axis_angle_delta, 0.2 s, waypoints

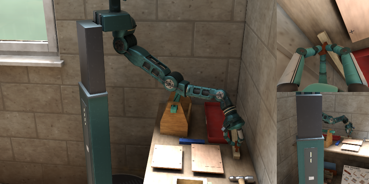R 446 -558 72, 19 -14 -97, 8 99 -12, 13, tips 0 -12 152, 15 9 152, -13 8 152. Base. Camera -508 -1661 921, 34 86 -38, 93 -38 -1

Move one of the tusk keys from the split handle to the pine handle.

position: -1.9 -2.0 0.0; rotation: -0.35 -0.26 -0.90 1.1; gripper: 0.0; thumb: -0.2 1.5 -0.8; index: -1.1 -0.6 -0.6; middle: 1.7 -1.7 -1.3
base: 0.0 0.0 0.0
